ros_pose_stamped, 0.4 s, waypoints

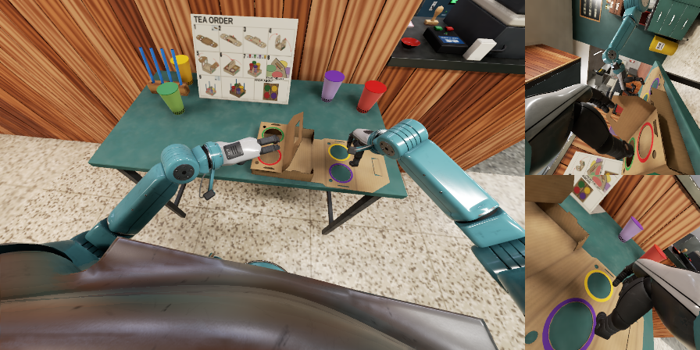R 571 -213 46, 1 0 -100, 100 7 1, 39, tips 16 10 117, 15 85 120, 6 44 74. L 456 76 132, 63 -31 -71, -21 81 -54, 77, tips 15 -1 124, 21 -93 125, 4 -93 125. Base. Camera 147 13 533, 50 10 -86, 20 -98 0
right_pose: {position: {x: 0.5707, y: -0.2134, z: 0.0457}, orientation: {x: 0.684, y: 0.730, z: 0.002, w: 0.003}}
right_gripper: {position: 0.0390}
right_thumb: {thumb_x: 0.0155, thumb_y: 0.0101, thumb_z: 0.1171}
right_index: {index_x: 0.0155, index_y: 0.0847, index_z: 0.1197}
right_middle: {middle_x: 0.0060, middle_y: 0.0436, middle_z: 0.0741}
left_pose: {position: {x: 0.4556, y: 0.0760, z: 0.1320}, orientation: {x: -0.194, y: 0.904, z: -0.236, w: 0.300}}
left_gripper: {position: 0.0771}
left_thumb: {thumb_x: 0.0153, thumb_y: -0.0009, thumb_z: 0.1244}
left_index: {index_x: 0.0214, index_y: -0.0929, index_z: 0.1255}
left_middle: {middle_x: 0.0039, middle_y: -0.0932, middle_z: 0.1252}
base: {forward: 0.0000, left: 0.0000, turn_left: 0.000}

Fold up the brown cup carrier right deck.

right_pose: {position: {x: 0.5653, y: -0.1980, z: 0.0251}, orientation: {x: 0.692, y: 0.722, z: 0.002, w: 0.003}}
right_gripper: {position: 0.0257}
right_thumb: {thumb_x: 0.0162, thumb_y: 0.0210, thumb_z: 0.1057}
right_index: {index_x: 0.0161, index_y: 0.0760, index_z: 0.1067}
right_middle: {middle_x: 0.0060, middle_y: 0.0435, middle_z: 0.0740}
left_pose: {position: {x: 0.4923, y: 0.0770, z: 0.1251}, orientation: {x: -0.335, y: 0.896, z: -0.237, w: 0.172}}
left_gripper: {position: 0.0780}
left_thumb: {thumb_x: 0.0154, thumb_y: -0.0005, thumb_z: 0.1244}
left_index: {index_x: 0.0213, index_y: -0.0933, index_z: 0.1254}
left_middle: {middle_x: 0.0040, middle_y: -0.0938, middle_z: 0.1251}
